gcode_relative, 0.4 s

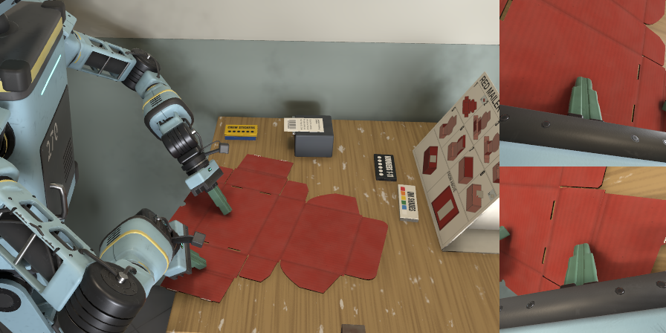R 358 -104 19, 50 34 -80, 6 -93 -36, 0. L 424 81 20, 51 -43 -75, -35 -90 27, 0. Base. Camera 412 -1010 917, 6 82 -58, 100 -8 -1

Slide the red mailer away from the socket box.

T1 G91 G1 X-0.1 Y4.1 Z5.6 A-0.1 B-0.4 C0.0 S5.0
T2 G91 G1 X-5.1 Y7.2 Z5.9 A-0.7 B-1.4 C0.0 S0.4
M100 (base) -0.2 0.4 0.1
